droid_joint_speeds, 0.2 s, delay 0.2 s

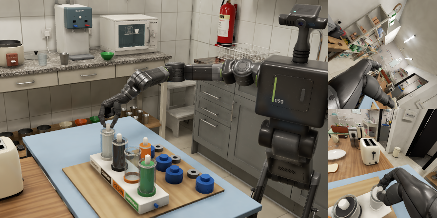R joints 47 79 -41 88 50 -62 87, 519 -596 1019, 43 15 -89, 40 -92 3, 11, tips 15 31 124, 23 58 126, 6 57 125, -10 43 56, -22 42 51. L joints 28 31 7 116 71 -47 74, 517 218 1237, 31 -94 16, -94 -32 -5, 96, tips 15 12 123, 21 -106 124, 4 -106 125, -13 -107 122, -28 -104 102. Torso joints 317. Base. Camera 1593 293 1610, -81 -47 -35, -52 85 4

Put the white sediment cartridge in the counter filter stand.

[-0.21, -0.04, 0.20, -0.01, -0.05, 0.00, 0.00, 1.00, 0.000, 0.000, 0.000, 0.000, 0.000, 0.000, 0.000, 0.000, 0.000, 0.000, 0.000, 0.000, 0.000, 0.000, 0.000, -0.05, -0.01, 0.00, -0.01, 0.02, 0.03, -0.06, 0.00, 0.000, 0.000, 0.000, 0.000, 0.000, 0.000, 0.000, 0.000, 0.000, 0.000, 0.000, 0.000, 0.000, 0.000, 0.000, 0.018, 0.000, 0.000, 0.00]
